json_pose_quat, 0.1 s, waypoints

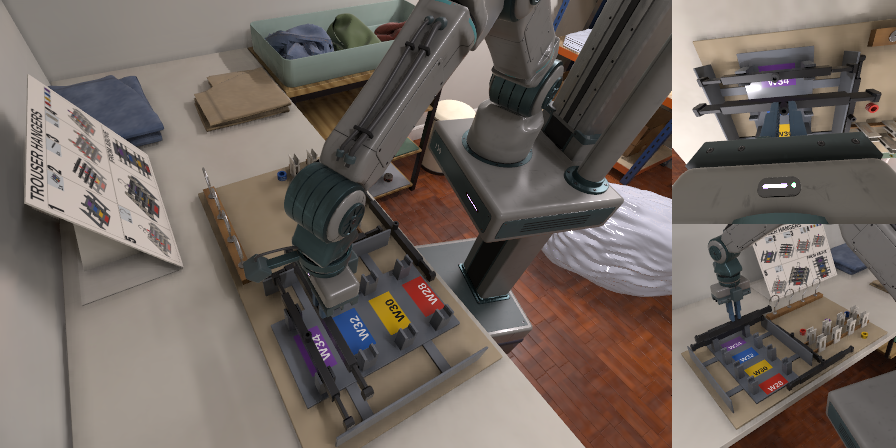R 549 356 145, 0 0 -100, 29 -96 0, 12. Base. Camera 602 630 647, -16 -64 -75, -98 20 4
{"arm": {"position": [0.549, 0.356, 0.145], "rotation": [0.002, 0.989, 0.147, 0.000], "gripper": 0.012}, "base": [0.000, 0.000, 0.000]}

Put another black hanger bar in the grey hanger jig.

{"arm": {"position": [0.505, 0.355, 0.126], "rotation": [0.004, 0.988, 0.152, -0.002], "gripper": 0.000}}
